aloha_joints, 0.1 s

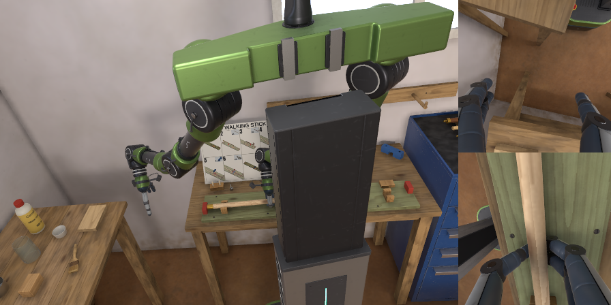R joints -34 19 49 30 -102 41, 375 58 36, -9 2 -100, 98 -17 -9, 0, tips 0 -6 142, 12 7 145, -12 6 145. L joints 41 33 47 -27 -110 -43, 442 594 144, 0 0 -100, -100 0 0, 126, tips 0 75 145, 12 -74 147, -12 -74 147. Torso joints 816. Base. Camera -699 213 1171, 80 -1 -60, -12 -98 -15
[0.713, 0.584, 0.813, -0.464, -1.924, -0.756, 1.00, 0.000, 0.075, 0.145, 0.012, -0.074, 0.147, -0.012, -0.074, 0.147, -0.601, 0.333, 0.855, 0.529, -1.774, 0.720, 0.00, 0.000, -0.006, 0.142, 0.012, 0.007, 0.145, -0.012, 0.006, 0.145, 0.816, 0.000, 0.000, 0.000]

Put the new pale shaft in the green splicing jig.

[0.713, 0.583, 0.813, -0.464, -1.924, -0.756, 1.00, 0.000, 0.075, 0.145, 0.012, -0.074, 0.147, -0.012, -0.074, 0.147, -0.599, 0.339, 0.856, 0.528, -1.780, 0.722, 0.11, 0.000, -0.018, 0.144, 0.012, 0.018, 0.146, -0.012, 0.018, 0.146, 0.816, 0.000, 0.000, 0.000]
